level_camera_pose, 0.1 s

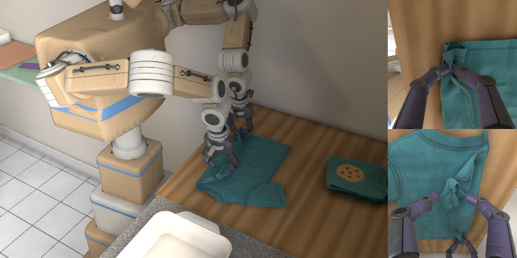R 82 770 879, 10 98 18, -86 0 52, 42, tips 0 -30 146, 0 29 147. L 160 790 1080, 10 98 18, 86 1 -52, 0, tips 0 7 147, 0 -9 148. Base. Camera 1720, 0 58 81, 100 0 0
R520692470510598518414500552042t500500500i500500500 L540697520510598518586501448000t500500500i500500500 B500500500

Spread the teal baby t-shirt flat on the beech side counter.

R521693471515598515415505552033t500505499i500493499 Lt500464474i500549460
